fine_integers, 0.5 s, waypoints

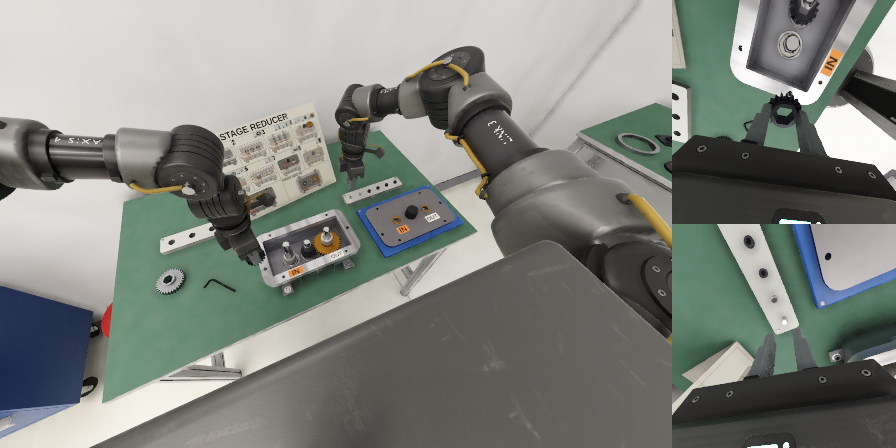R 627 -297 90, -1 0 -100, -99 15 1, 25. L 436 65 167, -1 1 -100, -98 -19 0, 35. Base. Camera 117 -28 669, 52 -22 -82, -38 -92 0
62702,-29714,9050,20495,-23725,-32,2478,43591,6485,16693,-24205,19984,144,3547,0,0,0

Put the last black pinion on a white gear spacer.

62670,-29714,9046,20497,-23726,-32,2478,45766,-1254,17198,-24163,20135,-17,0,1,0,-1
